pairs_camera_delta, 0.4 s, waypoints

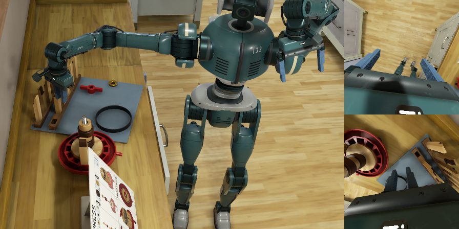R -430 -66 1675, -8 75 66, -80 -44 41, 24. L 399 -129 1330, 23 83 51, -96 27 -1, 110. Base. Camera 2239, 7 -74 -67

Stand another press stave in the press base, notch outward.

R: position x=-51 y=-54 z=+111 rotation rx=+2.7 ry=-21.8 rz=-19.2 | L: position x=+0 y=+0 z=+0 | base forward=+0 left=+0 turn_left=+0.0
